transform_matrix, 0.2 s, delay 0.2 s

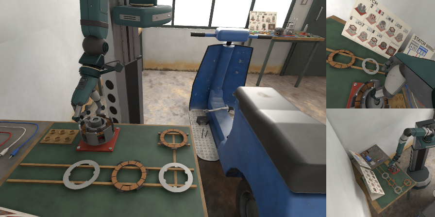R 196 -532 136, 14 2 -99, 2 -100 -2, 24, tips 17 20 107, 16 74 108, 6 44 74. Base. Camera 608 -852 499, -37 75 -55, 89 46 3
matrix: 0.990 0.018 0.141 0.196 0.015 -1.000 0.024 -0.532 0.142 -0.022 -0.990 0.136; gripper: 0.024; thumb: 0.017 0.020 0.107; index: 0.016 0.074 0.108; middle: 0.006 0.044 0.074
base: 0.000 0.000 0.000

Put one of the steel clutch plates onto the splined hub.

matrix: 0.990 0.074 0.120 0.226 0.073 -0.997 0.013 -0.602 0.121 -0.004 -0.993 0.097; thumb: 0.016 0.020 0.106
